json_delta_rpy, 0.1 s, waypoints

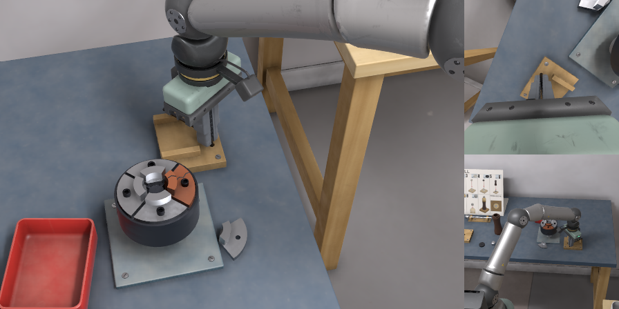R 509 -386 31, -3 5 -100, 80 60 1, 4. Camera 638 256 768, -16 -62 -77, -97 24 1

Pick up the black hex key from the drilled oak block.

{"arm": {"position": {"x": 1.7, "y": 3.7, "z": 24.5}, "rotation": {"roll": -0.5, "pitch": 0.1, "yaw": -5.2}, "grip": 0.00}}
